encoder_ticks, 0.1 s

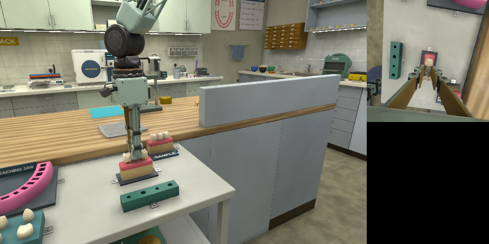R joints -39 43 99 0 38 129, 647 504 99, 0 0 -100, 100 1 0, 23. Torso joints 165. Camera -17 657 408, 85 -43 -31, -45 -89 -1
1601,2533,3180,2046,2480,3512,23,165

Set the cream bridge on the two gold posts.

1601,2538,3181,2045,2473,3514,14,165
